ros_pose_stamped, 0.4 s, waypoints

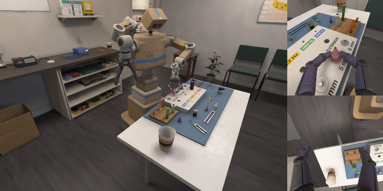R 417 -527 251, 0 0 -100, 0 100 0, 126, tips 0 -74 146, 0 74 147. L 497 -131 80, 56 -60 -57, -72 -69 2, 17, tips 0 18 146, 0 -15 146. Base. Camera 1163 -999 634, -67 56 -49, 63 78 2
right_pose: {position: {x: 0.4174, y: -0.5275, z: 0.2513}, orientation: {x: 0.000, y: -1.000, z: -0.001, w: 0.001}}
right_gripper: {position: 0.1261}
right_thumb: {thumb_x: 0.0000, thumb_y: -0.0744, thumb_z: 0.1461}
right_index: {index_x: 0.0000, index_y: 0.0736, index_z: 0.1467}
left_pose: {position: {x: 0.4970, y: -0.1309, z: 0.0798}, orientation: {x: 0.816, y: -0.342, z: 0.425, w: 0.191}}
left_gripper: {position: 0.0167}
left_thumb: {thumb_x: 0.0000, thumb_y: 0.0183, thumb_z: 0.1455}
left_index: {index_x: 0.0000, index_y: -0.0150, index_z: 0.1461}
base: {forward: 0.0000, left: 0.0000, turn_left: 0.000}

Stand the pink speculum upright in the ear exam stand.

right_pose: {position: {x: 0.4168, y: -0.5271, z: 0.2521}, orientation: {x: 0.000, y: -1.000, z: -0.001, w: 0.000}}
left_pose: {position: {x: 0.4966, y: -0.1313, z: 0.0766}, orientation: {x: 0.820, y: -0.345, z: 0.417, w: 0.185}}
left_gripper: {position: 0.0017}
left_thumb: {thumb_x: 0.0000, thumb_y: 0.0063, thumb_z: 0.1410}
left_index: {index_x: 0.0000, index_y: 0.0027, index_z: 0.1381}
base: {forward: 0.0003, left: 0.0000, turn_left: 0.000}
